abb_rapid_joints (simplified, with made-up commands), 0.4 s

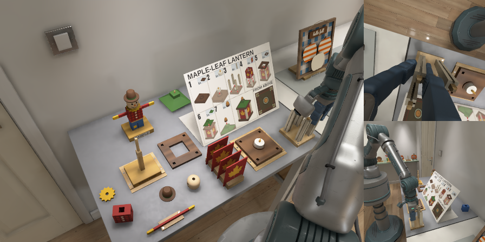R joints 66 53 83 0 43 -59, 289 -585 104, 0 0 -100, 12 99 0, 19. Torso joints 262. Base. Camera 39 240 852, 54 -41 -73, -61 -79 -1
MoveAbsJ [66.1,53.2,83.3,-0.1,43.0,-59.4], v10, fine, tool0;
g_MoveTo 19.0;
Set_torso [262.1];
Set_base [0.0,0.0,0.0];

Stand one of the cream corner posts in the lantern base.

MoveAbsJ [66.1,51.3,83.7,-0.2,44.7,-59.3], v20, fine, tool0;
g_MoveTo 9.1;
Set_base [0.1,0.2,0.0];
